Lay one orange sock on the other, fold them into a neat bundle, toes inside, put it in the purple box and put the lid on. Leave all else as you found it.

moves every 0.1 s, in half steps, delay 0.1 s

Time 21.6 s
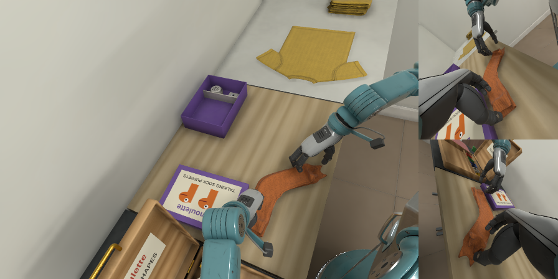C551 R546677358499600500402499480057t516511624i521583626m504583625e630645400 L501675319500600500462500407054t515488624i521419625m504419625e487629228

R514510501499500505500 L485482453500502500500
R513510499 L489482460e493340492
R511508498499500503500 L492484467e500366507
R506504499e509498504 L490490476e507418503
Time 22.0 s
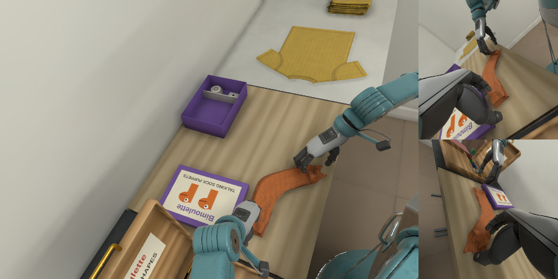C551 R549679358495600499402495480057t516511624i521583626m504583625e636647400 L498671309500600500462500408053t515487624i521419625m504419625e486596222

L493496488500498500500
R500500500
hold
hold
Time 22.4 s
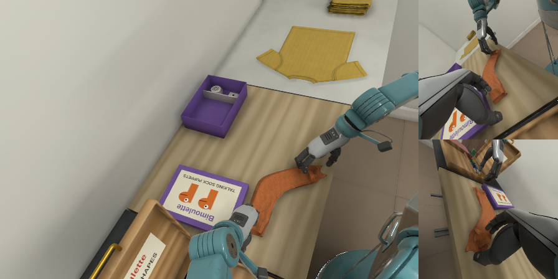C551 R550679358495600499402495480057t516511624i521583626m504583625e636646400 L497670308500600500462500407053t515487624i521419625m504419625e487591222

R500520500t500507500i500495500m500495500
R499536498
R499536498i500495500m500495500
R496526498t499504500i500495500m500495500
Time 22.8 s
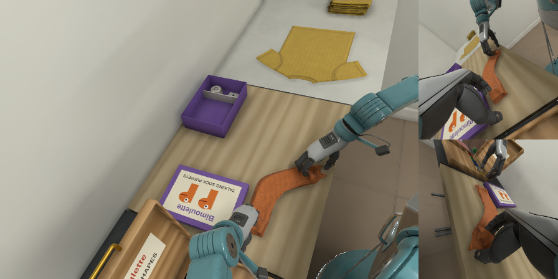C551 R549684357495600499402495480047t516516624i521579626m504579625e637648399 L497670308500600500462500407053t515487624i521419625m504419625e487591222

R495514499t499504500i500494500m500495500
R492504498i500494500m500495500
R492504498t500504500i500494500m500496500
R492504498t500504500i500494500m500496500
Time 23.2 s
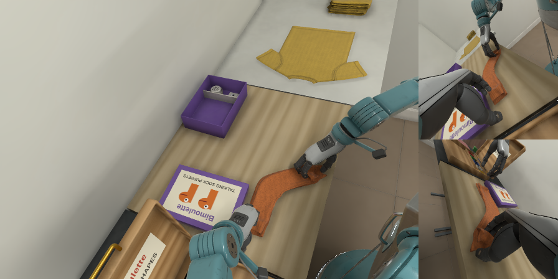C551 R548686357495600499402495480038t515519624i521573626m505573625e637649398 L497670308500600500462500407053t515487624i521419625m504419625e486592222

R493504500t500504500i500494500m500496501
R493504500t500505500i500494500m500496501
R493504500t500505500i500494500m500496501 L500500500
R492504498t500505500i500494500m500495500
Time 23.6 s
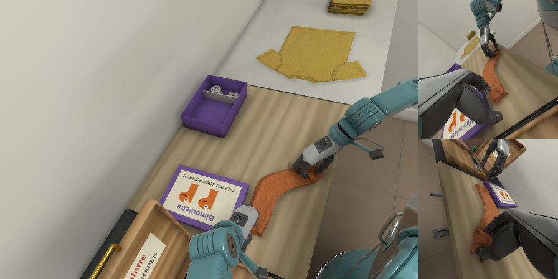C551 R546686357495600499402495480026t515524625i521565626m505566625e635649398 L497670308500600500462500407053t515487624i521419625m504419625e486591222

R492504498t500505500i500494500m500495500
R493504500t500505500i500494500m500495500
R493504500t500505500i500494500m500496501
R493504500t500505500i500494500m499496501
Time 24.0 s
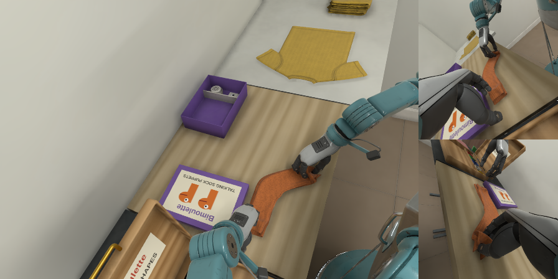C551 R545685356495600499402495480015t515529625i521559626m505560625e633649397 L497670308500600500462500407053t515487624i521419625m504419625e487591222

R493506500t500505500i500494500m499496500
R495506499t500506500i500494500m500495500
R495506499t500506500i500494499m500495500
R497502499t500506500i500495499
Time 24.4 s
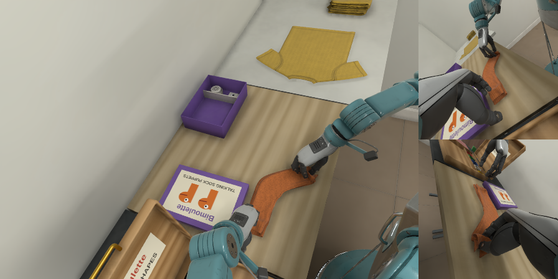C551 R543685356495600499402495480003t515534625i521551626m504553625e631650397 L497670308500600500462500407053t515487624i521419625m504419625e487591222

R495486499500496496500t500504499i500496499m500495500
R488468496502490492500t500503499m500495500
R474450492504486488500t500507498i499497499m500499499
R461446486505482485500t501521493i498489495m500497497
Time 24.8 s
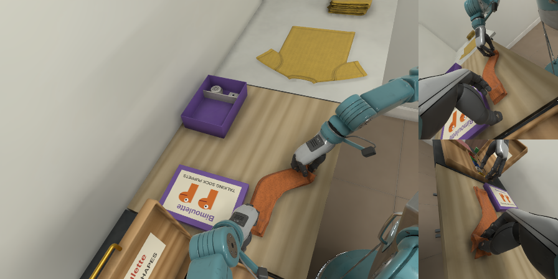C551 R540680355500600500403500475001t515534626i522550626m504549626e624645398 L497670308500600500462500407053t515487624i521419625m504419625e487591222

R446456481506480482500t503534486i497481491m501493495
R436474476506478482500t505542479i497474486m501489493
R433498475506478482500
R439520476508478483500
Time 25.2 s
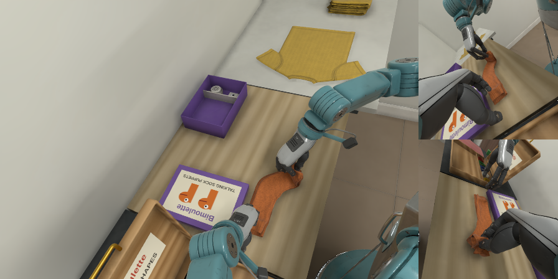C551 R530674352511599505408512462000t516537625i522551626m504550624e609639396 L497670308500600500462500407053t515487624i521419625m504419625e487591222

R456534482510478485500
R473538491507482489500
R489526497503490493500m500489494
R497510499i496473485
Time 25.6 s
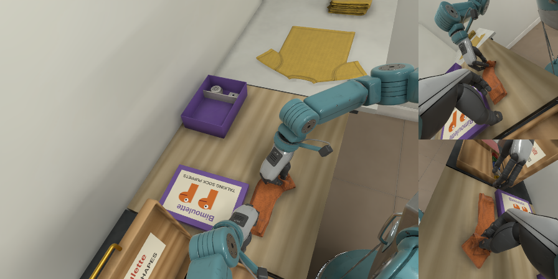C551 R522680349521597512417524450000t516537625i521551626m506550624e595635387 L497670308500600500462500407053t515487624i521419625m504419625e487591222

hold
hold
R493500497t503537481i496476487m497490494
R489502493t501520491i498491495m497499497e487492494
R477502486t499499498i499509500m497511500e478480490
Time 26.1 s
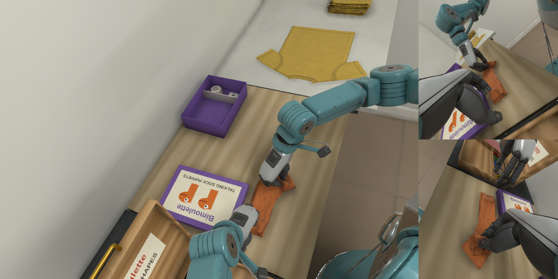C551 R521681349521597512417524450000t517537625i522551626m508550625e595635386 L497670308500600500462500407053t515487624i521419625m504419625e487591222

R470502481t498491499i499512499m497514500e470472485
R463500478t499488500i499515499m497515501e466468479
R462500476m498508501e464468475
R460498477t500496500i500504500e464468472
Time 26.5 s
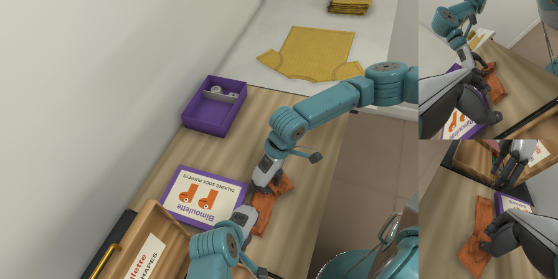C551 R514681344521597512417524450021t515529624i521564625m504565625e587628382 L497670308500600500462500407053t515487624i521419625m504419625e487591222

R463490478t500500501m500499500e466468471
R471470483t500501500e475468478
R483452492500502500500e485468490
R503448510499508503500e503468520
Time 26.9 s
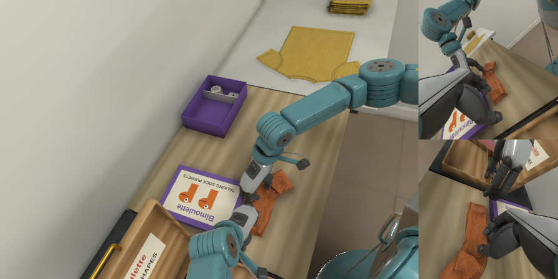C551 R507677340521597512417524450023t515528625i521566625m504566625e581621377 L497670308500600500462500407053t515487624i521419625m504419625e487591222

R525454529499514503500e526462550 L501502502
R549472554498520504500 L504504507
R566490570498524504500 L506510513502500499500
R575498576499526505500 L509520523503502498500
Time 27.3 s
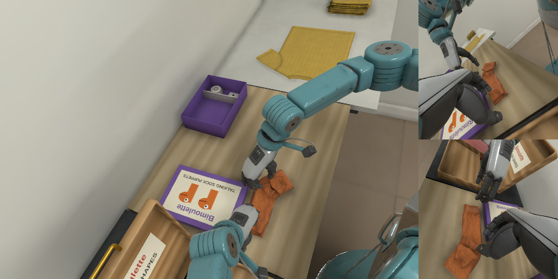C551 R514669348520598509411522460023t515528624i521566625m504566625e591617391 L497671309500600500462500407053t515487624i521419625m504419625e486595222

R575498576499528505500 L512526530504500500500
R574498575498528504500 L513528532504498500500
R574498575498528504500 L511528533503498498500
R574498575498528504500 L510522529503500498500
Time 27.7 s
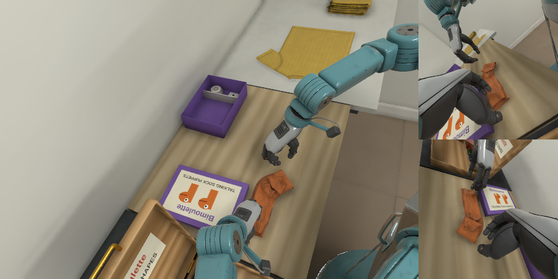C551 R530669364517598504404517478023t515528624i521566625m504566625e611619405 L500676315502600503463503407053t515487624i521419625m504419625e488621222

R569498571498526504500 L508514521
R555498556499520503500 L505506509
R538498535499514503500
R519498519500508500500
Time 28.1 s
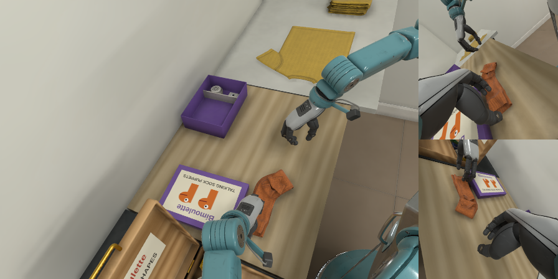C551 R543668377514599500401514495023t515528624i521566625m504566625e627620410 L501679319502600504462505407053t515487624i521419625m504419625e488627224

hold
hold
hold
R501500502498506501500t500496500i500504500m500504500 L499518498t500497500i500503500m500503500
